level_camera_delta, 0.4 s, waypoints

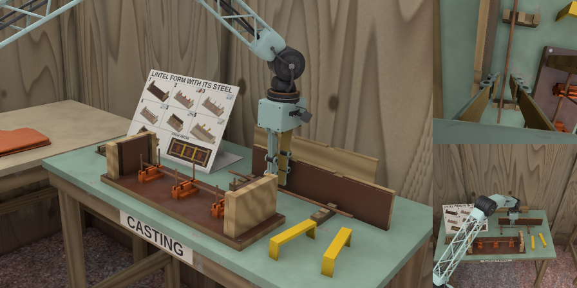R 187 556 1222, -1 100 0, -67 0 -74, 30. Base. Camera 1462, 1 35 94, 100 -2 0

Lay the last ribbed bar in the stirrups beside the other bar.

R499518500500500500500 B500500500
